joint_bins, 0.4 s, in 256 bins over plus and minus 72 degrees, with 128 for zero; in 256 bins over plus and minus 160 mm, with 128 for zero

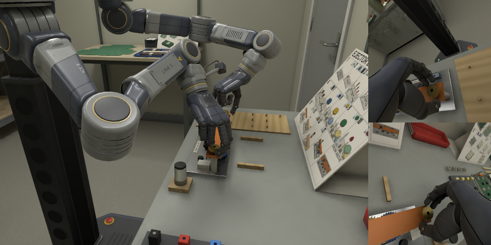R joints 25 63 -85 103 29 -116 107, 468 -119 85, 0 0 -100, 73 -68 0, 35, tips 15 22 124, 24 72 126, 6 72 125, -10 40 64, -21 39 58. L joints 21 80 -89 57 113 -106 -122, 470 116 86, 0 -1 -100, 95 31 0, 35, tips 15 -22 124, 24 -72 125, 6 -72 125, -10 -40 64, -22 -40 58. Torso joints 566. Base. Camera 545 -718 426, -22 88 -42, 97 24 -2

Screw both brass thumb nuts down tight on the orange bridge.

130 129 127 130 128 131 124 93 128 128 128 128 128 128 128 128 128 128 128 129 128 128 129 130 127 129 130 128 130 132 93 128 128 128 128 128 128 128 128 128 128 128 129 128 128 129 128 128 128 128
